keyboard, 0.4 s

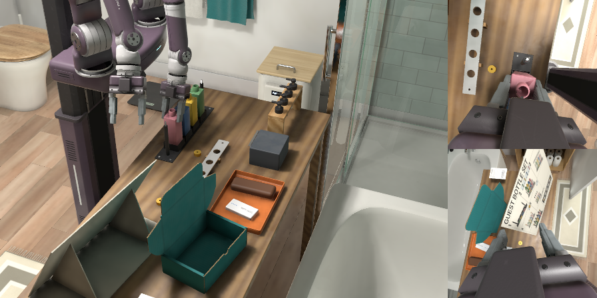R -276 954 1397, -4 84 -55, -100 0 8, 69. L -188 1190 1762, -15 93 -33, -92 0 39, 48. Base. Camera 2145, 0 60 80, 100 0 0

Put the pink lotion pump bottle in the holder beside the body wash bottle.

L> f10 x13
